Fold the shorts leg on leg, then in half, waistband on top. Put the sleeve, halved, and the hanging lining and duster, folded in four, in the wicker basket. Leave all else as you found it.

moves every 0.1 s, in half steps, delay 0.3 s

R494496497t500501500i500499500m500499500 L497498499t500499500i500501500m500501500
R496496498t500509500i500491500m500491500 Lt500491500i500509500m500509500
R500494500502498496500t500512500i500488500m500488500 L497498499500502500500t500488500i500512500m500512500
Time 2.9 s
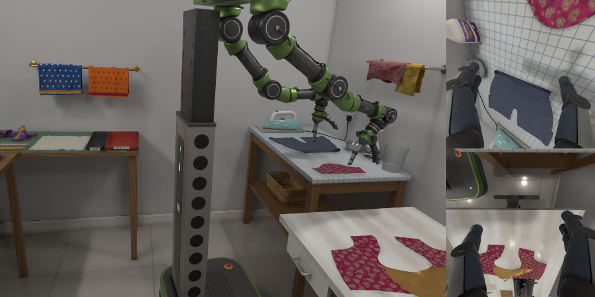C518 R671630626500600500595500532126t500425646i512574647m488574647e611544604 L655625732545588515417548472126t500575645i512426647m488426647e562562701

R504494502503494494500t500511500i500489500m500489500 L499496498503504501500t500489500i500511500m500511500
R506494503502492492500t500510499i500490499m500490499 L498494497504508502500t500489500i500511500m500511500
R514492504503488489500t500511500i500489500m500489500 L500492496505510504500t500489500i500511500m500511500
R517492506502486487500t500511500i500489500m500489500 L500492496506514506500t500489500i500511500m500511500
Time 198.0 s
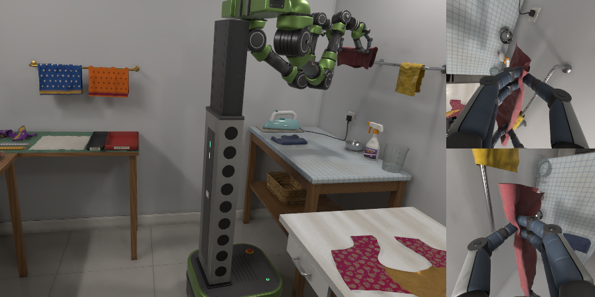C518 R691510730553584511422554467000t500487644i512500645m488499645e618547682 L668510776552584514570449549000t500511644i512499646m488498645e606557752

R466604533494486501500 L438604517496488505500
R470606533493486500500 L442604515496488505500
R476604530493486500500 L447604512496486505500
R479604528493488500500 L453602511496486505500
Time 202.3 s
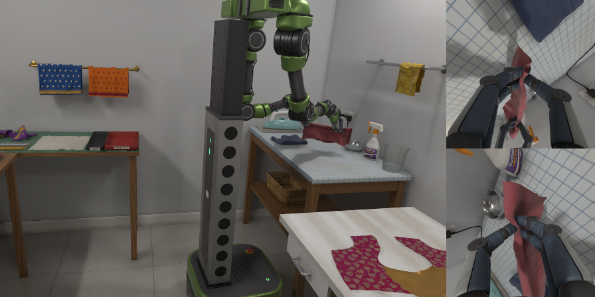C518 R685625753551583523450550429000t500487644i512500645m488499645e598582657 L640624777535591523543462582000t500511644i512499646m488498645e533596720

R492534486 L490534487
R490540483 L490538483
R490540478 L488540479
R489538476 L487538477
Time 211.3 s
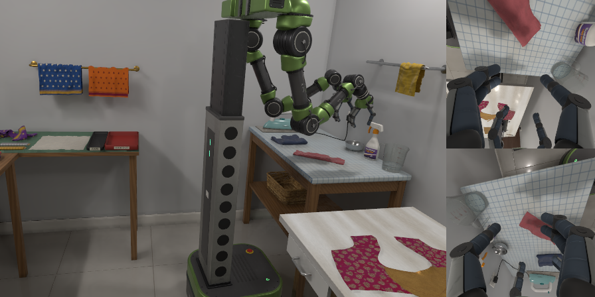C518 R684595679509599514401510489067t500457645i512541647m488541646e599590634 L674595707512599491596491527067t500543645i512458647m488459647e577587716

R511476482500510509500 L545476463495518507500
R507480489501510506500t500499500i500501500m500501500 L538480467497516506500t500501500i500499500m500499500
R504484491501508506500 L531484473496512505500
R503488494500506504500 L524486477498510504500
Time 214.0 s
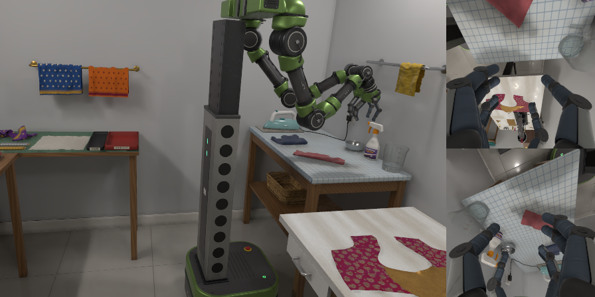C518 R683588678501599516400500506069t500456645i512543646m488542646e600585645 L685588699499599484600501503069t500544645i512457647m488458647e591574723

L498500501 B489562469
B489565467
B488568466
B488569466
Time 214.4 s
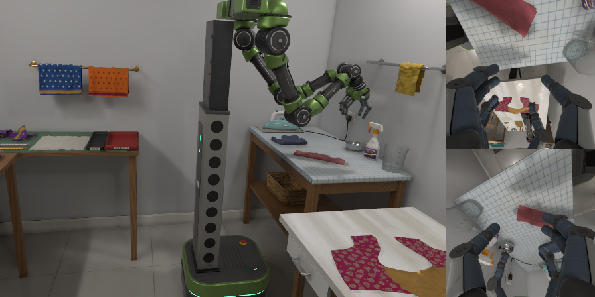C518 R675588686502599515401500513069t500456645i512543646m488542646e591585657 L678588707498599484600501497069t500544645i512457647m488458647e587574735

B488570466
B488570465
B488568466
B489566467
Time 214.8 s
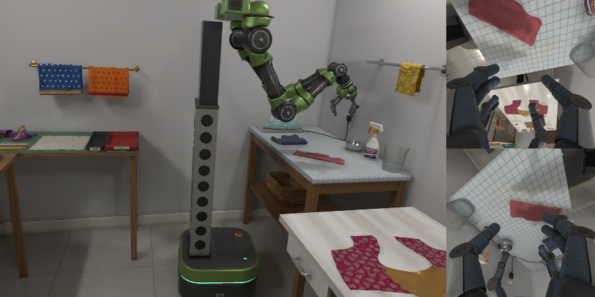C518 R662588700504599515403500524069t500456645i512543646m488542646e574585683 L667588721497599485599501485069t500544645i512457647m488458647e580574761

B489562469
B490557471
B491552474
B492546477
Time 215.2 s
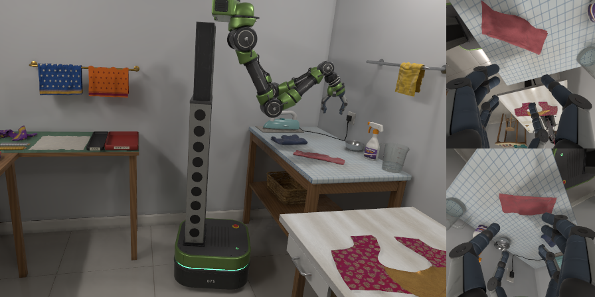C518 R653588712505599515405500532069t500456645i512543646m488542646e566585700 L660588732495599485597501476069t500544645i512457647m488458647e578574777

B492539480
B494532484
B495524488
B497516492
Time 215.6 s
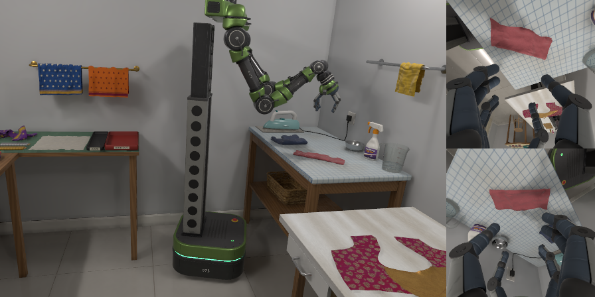C518 R646588725506599514409500541069t500456645i512543646m488542646e557585721 L655588744494599485595501468069t500544645i512457647m488458647e576574797

B498508496
hold
hold
hold
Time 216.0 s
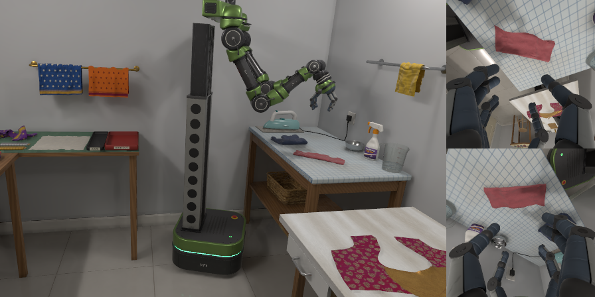C518 R643588730507599514410500544069t500456645i512543646m488542646e555585728 L653588749494599485594501465069t500544645i512457647m488458647e576574803

hold
hold
hold
R498502504 L498502504
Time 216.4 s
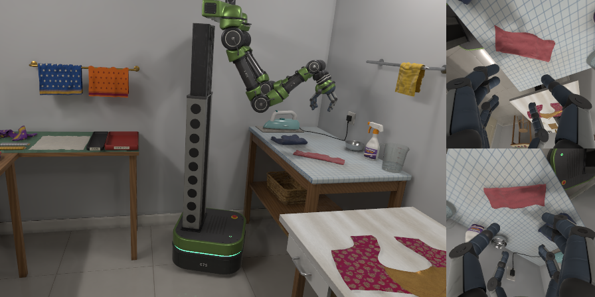C518 R643588728507599514410500544069t500456645i512543646m488542646e555585727 L653588747493599486594501465069t500544645i512457647m488458647e576574803

R498510501e503510501 L498510501e502510499
R497524499e504524500 L497524499e503524498
R497538499e504538500 L497538499e503538498
R498548501e502548499 L498548501e502548499
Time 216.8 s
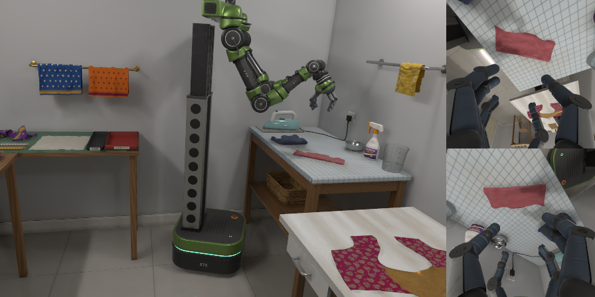C518 R643588729507599514410500544069t500456645i512543646m488542646e555585728 L653588748494599486594501465069t500544645i512457647m488458647e576575803

R498560501e497554499 L499560503e501554502
R499564503e497556499 L499564503e499556503
R498560501e497556499 L497562502e501556502
R498556501e502554499 L498554501e502554499
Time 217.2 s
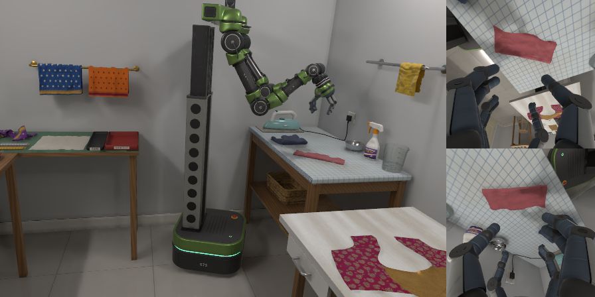C518 R643595729507599514410500544069t500456645i512543646m488542646e554593728 L653595748493599486594501465069t500544645i512457647m488458647e576582803

R497554502e502554499 L498552501e502554499
R497554502e502554499 L498552501e502552499
R498550501e503552501 L498550501e502552499
R498550501e503552501 L498552501e502552499
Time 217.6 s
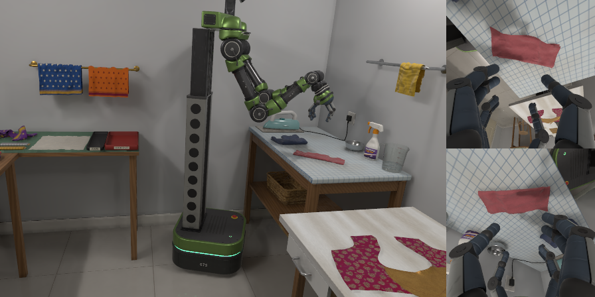C518 R643604729507599514410500544069t500456645i512543646m488542646e554600728 L653604748493599486594501465069t500544645i512457647m488458647e575589803

R498552501e503552501 L498552501e502552499
R498550501e503552501 L497550502e502552499
R498550501e503552501 L497550502e502552499
R498550501e504552500 L497550502e502552499
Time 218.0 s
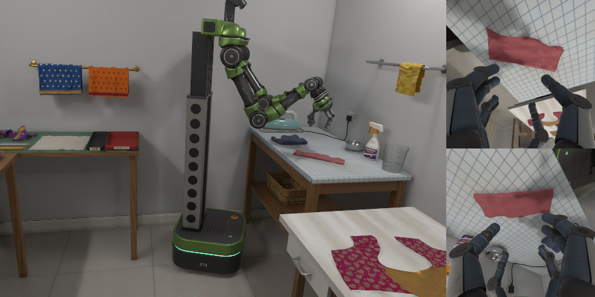C518 R643614729507599514410500544069t500456645i512543646m488542646e554611728 L653614748494599486594501465069t500544645i512457647m488458647e575601803

R497552502e503554501 L498552501e502552499
R497552502e503554501 L498552501e502552499
R498554501e502554499 L498552501e502552499
R498552501e502552499 L498552501e502552499
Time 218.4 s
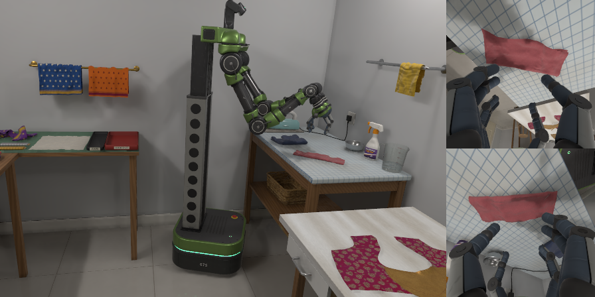C518 R643623729507599514410500544069t500456645i512543646m488542646e554620728 L652623748493599486594501465069t500544645i512457646m488458647e575610803

R498550501e503552501 L498550501e502552499
R498544501e507550500 L498544501e505550497
R498532501e509542500 L498532501e505542497
R498518501e507526500 L498518501
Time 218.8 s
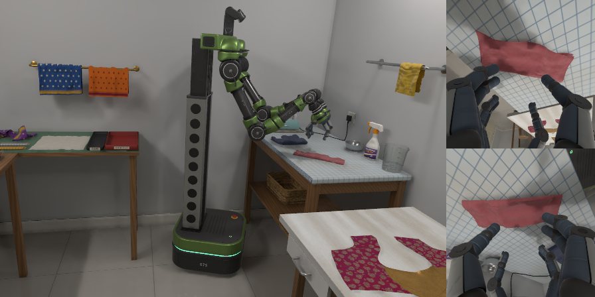C518 R643632729507599514410500544069t500456645i512543646m488542646e554629728 L653632748494599486594501465069t500544645i512457647m488458647e575619803

hold
hold
hold
R499504503 L498504501
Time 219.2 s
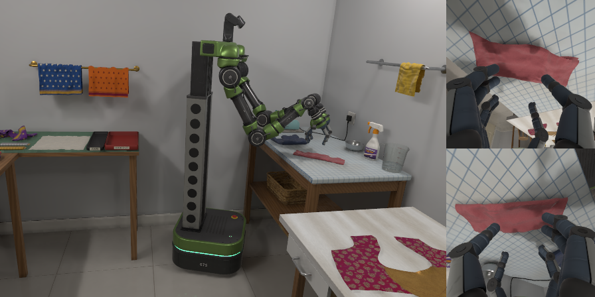C518 R643638729507599514410500544069t500456645i512543646m488542646e555635728 L653637748494599486594501465069t500544645i512457647m488458647e576624803

R501506502 L500508500
R505512501501500502500 L503514498500502500500
R510518501 L504518495501504502500
R513526502503502501500 L508526493499504503500
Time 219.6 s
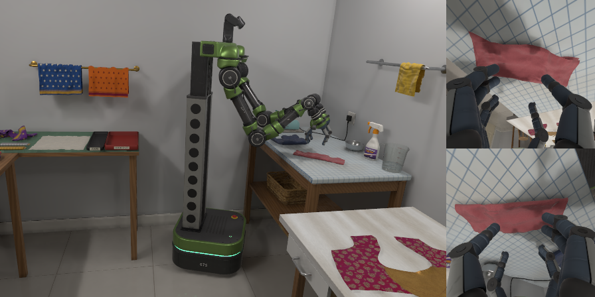C518 R643638729507599514410500544069t500456645i512543646m488542646e555635728 L653638748494599486594501465069t500544645i512457647m488458647e576624803

R515532503503502501500 L510532490499504503500
R517538502504502502500 L512538489499506503500
R519540501 L513542486499506503500
R519542501504500502500 L512542489499506503500
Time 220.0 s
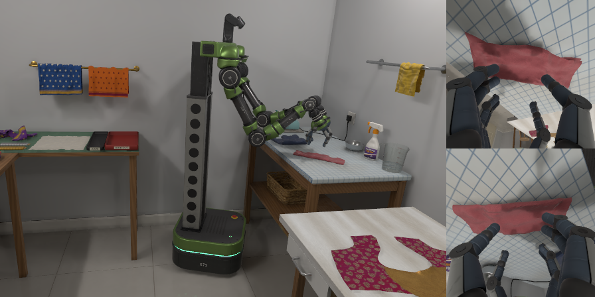C518 R645641729506599515410499544069t500456645i512543646m488542646e555635727 L654640747492599486593502463069t500544645i512457647m488458647e576624803

R516542500 L510540490
R513538502 L508538493498504501500
R508536502501502502500 L504536495
R504532502 L502534499500502500500
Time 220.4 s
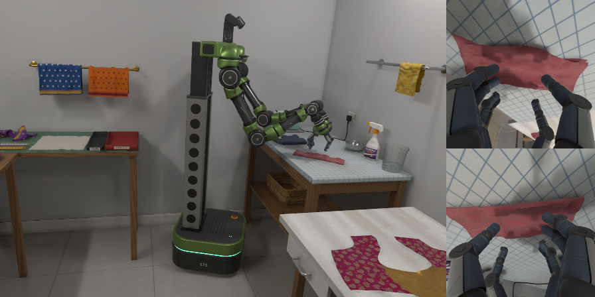C518 R648648729504598517410496544069t500456645i512543646m488542646e555635727 L656648745490599486592504460069t500544645i512457647m488458647e577623803

R501530502 L500530500
R500528500 L498528501
R498526501 L498526501
R498522501 L498522501
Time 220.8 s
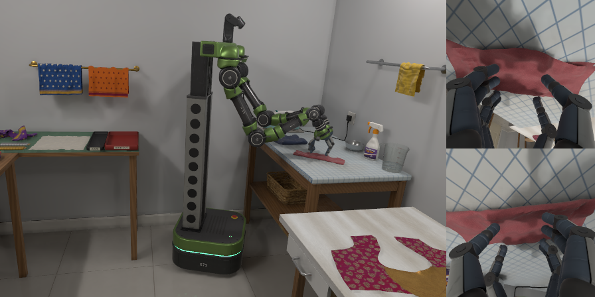C518 R650654729503598517411495545069t500456645i512543646m488542646e554636727 L657655744489598486591504459069t500544645i512457646m488458647e577623803

R498518501 L498518501
R498514501 L498514501
R498510501 L498510501
L498506501
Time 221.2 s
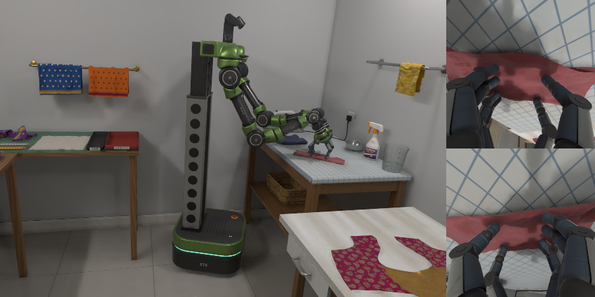C518 R650659729503598517411495545069t500456645i512543646m488542646e552636727 L657659744489598486591504458069t500544645i512457646m488458647e576624803

hold
R497504499
hold
hold
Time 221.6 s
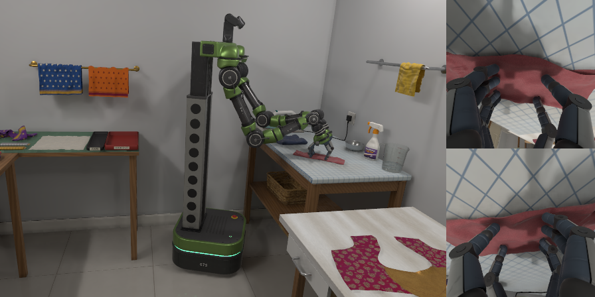C518 R650660729504598517411495545070t500456645i512543646m488542646e552636727 L657660743490598486591504458069t500544645i512457647m488458647e576624804

R498504501t500503500i500498500m500498500 L498506501t500497500i500502500m500502500
Rt500508500i500494500m500494500 Lt500493500i500505500m500505500
R498506501t500512499i500491499m500491499 Lt500489499i500509499m500509499
Rt500513499i500491499m500491499 L497506502502500503500t500487499i500510499m500509499
Rt500513498i500491499m500491499 Lt500487498i500510499m500508499
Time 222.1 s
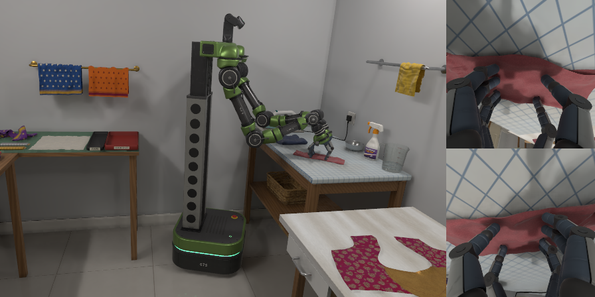C518 R650660729504598517411496545068t500457645i512542646m488542646e552637727 L657660743490598486591503458068t500543645i512458646m488458647e576624804

R497504502502500503500t500511499i500492500m500492500 Lt500488499i500509500m500508500
R497504502t500507500 Lt500492500m500506500
Rm500497500 Lt500496500
R498504501t500499501i500498500m500501500 L498506501501500502500t500501500i500502500m500500501
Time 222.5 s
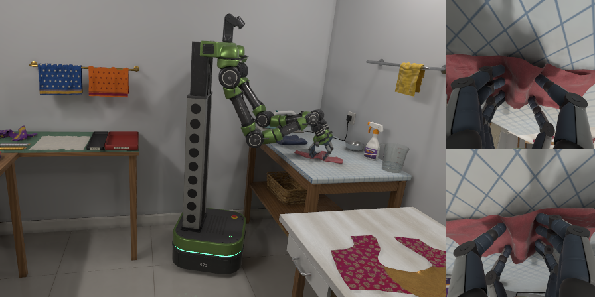C518 R650661729504598517411496545044t500470644i512532645m488530646e552637727 L658660743489598486591504459044t500530644i512468645m488469646e576624803

Rt500497501i500500501 Lt500504501i500500501m500498501
Rt500495502i500502501m500503501 Lt500506502i500499501m500497501
R498504501502498503500t500498502i500501501m500501501 L498506501499500503500t500504502i500501501m500499500
R498506501t500497502i500500501m500500501 L498506501t500504502
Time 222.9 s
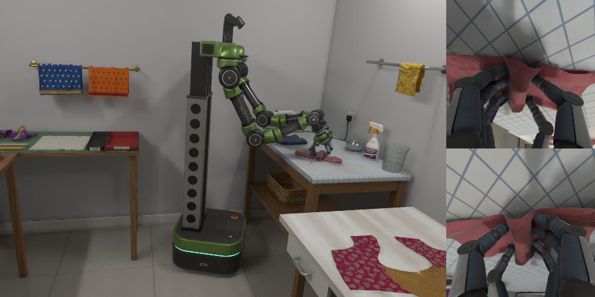C518 R650660729504598518411495545039t500473644i512529646m488528646e552636727 L657660743489598487591505459039t500527644i512470646m488471646e576624803

Rt500500501i500497500m500497500 L498508501502500503500t500502502i500502501m500503500
R498508501502500503500t500503499i500496499 L498508501502500503500t500498500i500502499m500504499
Rt500507499i500493499m500494499 Lt500494499i500506499m500507499
Rt500511497i500491498m500492498 Lt500490497i500509498m500509498
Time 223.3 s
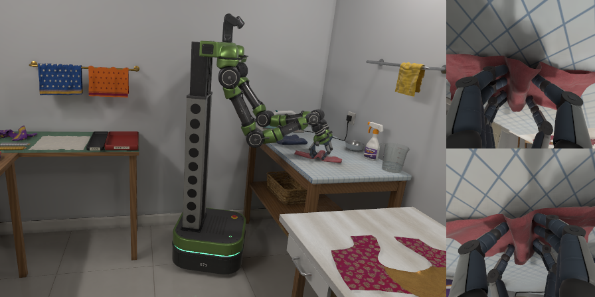C518 R650660729503598518411495544040t500472645i512530647m488530647e553636727 L657660743488598486591505459039t500527645i512471646m488470647e577624803

R497506502502500503500t500510498 L495508503502500503500
R495506503t500509499i500494499m500494499 Lt500492498i500506499m500506499
R497504502502500503500t500505499i500494499m500495499 L497504502502500503500t500495500i500506500m500504500
Rt500505499i500494499m500495499 Lt500496500i500505500m500504500
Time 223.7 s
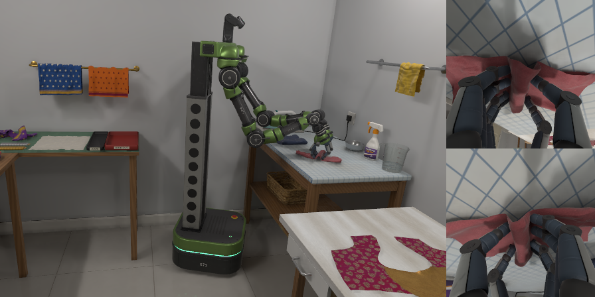C518 R651661729502598519411494545027t500479643i512522645m488523645e553636727 L658661743488598487591506459027t500521643i512477645m488478645e577623803

R500502500i500494499m500496499 L500504500502500503500t500496500i500505500m500504500
Rt500503500m500497500 L500504500t500496499i500506499m500504499
Rt500502500i500495500m500497500
Rt500502500i500495500 Lt500498500i500505500m500503500
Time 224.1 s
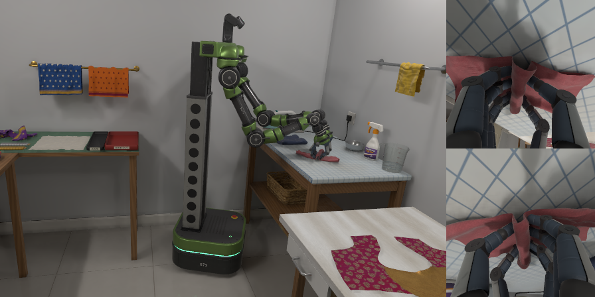C518 R650661730500598520411492544014t500487642i512518644m488516644e553636727 L657661744485598488591509459014t500514642i512481645m488484645e578623802

Rt500502500m500498500 Lt500500501i500503501m500501501
Rt500503500i500495499m500498500 Lt500498500i500504500m500502500
Ri500495499m500497500 Lt500497500i500505500m500503500
Rt500503500 Lt500496499m500503499
Ri500495500m500497500 L498502501i500505499m500503499
Rt500502500 Lt500497499i500505499m500503499
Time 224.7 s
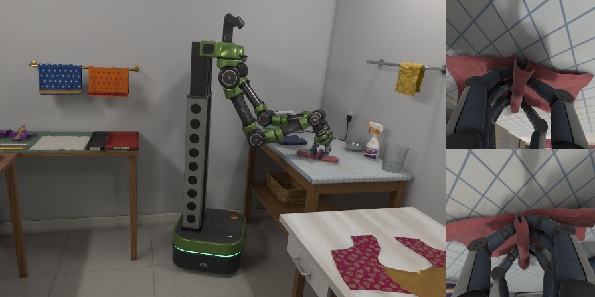C518 R650661730500598520411491544005t500491642i512513644m488512644e554636727 L657661743485598489591509459005t500509642i512486644m488489645e578622802

Rt500502500i500495500m500497500 Lt500498500
Rt500503499 Lt500498500i500503500
Ri500495499m500497499 Lt500498500i500503500m500502500
Rt500503499i500495499 Lm500503500
Ri500495499m500497499 Li500503500
Lt500497499i500504500m500504499
Rt500503499
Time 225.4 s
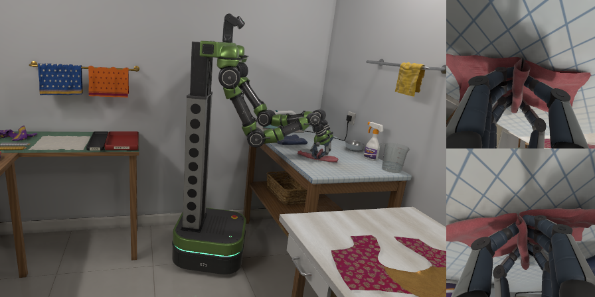C518 R650661730500598520411491544000t500493642i512510645m488509644e554636727 L657661743485598489591509459000t500507642i512490644m488491645e578622802

R499502498i500495499
R499500498 L501500502t500496499i500504499m500504499
R499496498 L501496502
R499490498t500504499m500496499 L498490501
R499480498 L498482501497500499500i500504499
R498470501499500498500t500503499i500497499m500497499 L497470502t500497499
R497462502t500500501i500499500m500499500 L497462502498500497500t500500501i500501500m500501499
R497454502498500497500t500499501m500500501 L498454504t500501501i500500501m500501500
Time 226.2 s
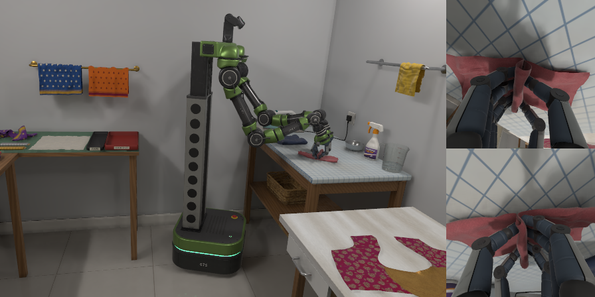C518 R650660729500598520411491544000t500493642i512509645m488509645e554636727 L657660743485598489591510459000t500507643i512491645m488491645e578622802

R497448502 L497450502
R497444502498500497500t500501500m500499500 L497444502498500497500t500499500i500501500
R495442503 L495442503
R493442504498500497500m500498499 L495440503498500497500m500502500
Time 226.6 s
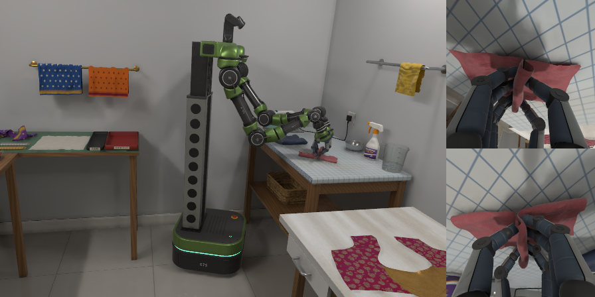C518 R650654729502598519411493545000t500492644i512509645m488510646e556635727 L657654744486598488591508459000t500508644i512491646m488491645e579622802

R493442504498500497500i500499500 L493442504498500497500
R493444504498500497500 L493444504
R491448505 L491448505498500497500t500498499i500502499
R491452505498500497500 L491452505
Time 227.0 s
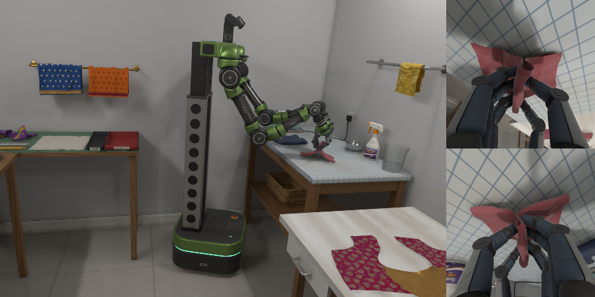C518 R650645730503598518411495545000t500493644i512509645m488509646e558633727 L657645744488598487591506459000t500507644i512491646m488491646e579621801

R490456506 L490456506498500497500
R490460506498500497500 L490460506
R488464507 L488464507498500497500
R488470507498500497500 L488468507
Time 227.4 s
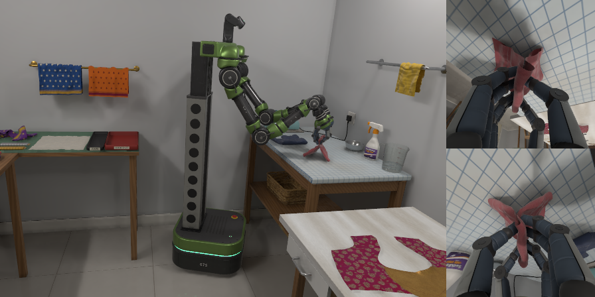C518 R649636730505598517411497545000t500493644i512509645m488509645e560632728 L656636744490598486591504459000t500507644i512491645m488491646e580620801

R486472508 L486474508498500497500
R479476512498498497500 L478476515
R471478519498494497500 L468480521498496497500
R455482530498490497500 L452480532498492497500
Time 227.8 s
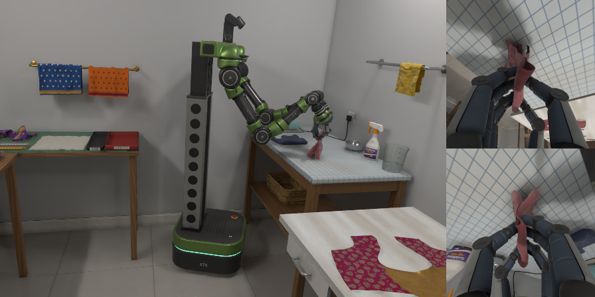C518 R647630731507598516411499545000t500493644i512509645m488509645e561631728 L654630745492598485591501459000t500507644i512491645m488491646e580620801

R442482540498488497500 L434482542498488497500
R429484550499486498500 L421484552499484498500
R422486554499484498500 L414486559499482498500m500502499
R419490556499482498500 L410490560499482498500t500497499i500503500m500503499
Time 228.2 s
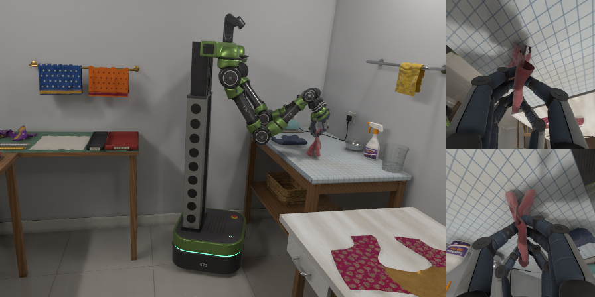C518 R642627734509598516409501542000t500493644i512509645m488509645e558633730 L649627749494598483592499461000t500507644i512491645m488491646e576624803

R419494556499482498500 L409494559501484497500t500496498i500504499m500504498
R421496552499482498500 L413498557502484499500t500495498m500505498
R423498551499484498500 L416500555502484499500t500494498i500505498m500506498
R425500550500486500500 L415500553500486500500t500493497i500506498
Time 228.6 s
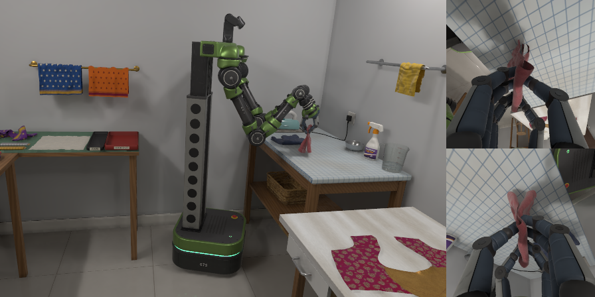C518 R631625742509598515406503534000t500493644i512509645m488509645e553636732 L636625756497598482595497469000t500507644i512491645m488491646e569630806

R425500550500486500500 L415500553500486500500
R428500548500486500500 L419500551500486500500t500492497m500507498
R432500546500488500500 L426500547500488500500m500507497
R439500539500490500500 L434502542500490500500t500494498i500505498m500506498
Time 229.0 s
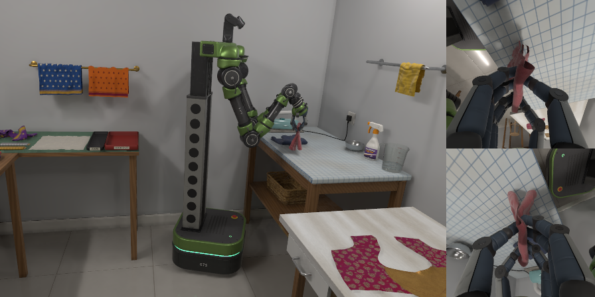C518 R618625750509598516403504525000t500493644i512509645m488509645e545639735 L622625765500598482597496478000t500507644i512492646m488492646e559636811

R448502534500490500500 L445502536500492500500t500497499i500503499m500504499
R456502528500492500500 L452502529501492502500i500502499m500503499
R465502523500494500500 L463502524t500497499
R475500517 L472502516502496499500
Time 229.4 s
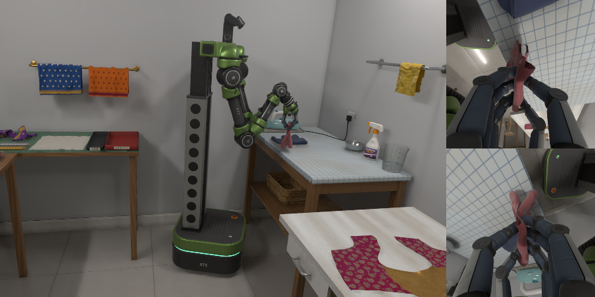C518 R606625758508598516402505518000t500493644i512509645m488509645e537642736 L608625774502598481599495486000t500507644i512492646m488492646e549641818

R483500510500496500500 L481500511502498499500
R490500506
hold
hold
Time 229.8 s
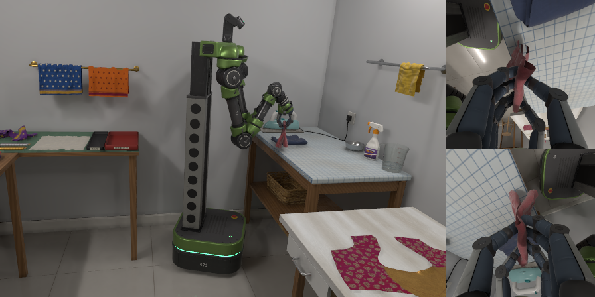C518 R600625762508598516401505514000t500493644i512509645m488509645e534643737 L602626778503598482599495489000t500507644i512492646m488492647e545643820

hold
hold
hold
R497498499 L497500499
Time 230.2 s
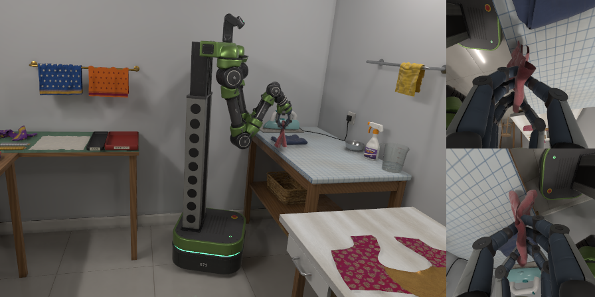C518 R599626762507598516401505513000t500493644i512509645m488509645e533643737 L602626778503598482599495489000t500507644i512492646m488492647e545643820

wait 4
B496502507
B488505521
R497498502 B478509538
R491496505 B469512552
B462514562
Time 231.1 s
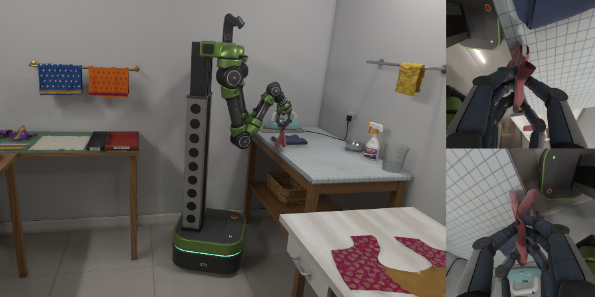C518 R599626764507598517401505512000t500493644i512509645m488509645e533643739 L601626780503598483599496491000t500507644i512492646m488492647e542643822

B459515568
B458516569
B460515567
B464513561
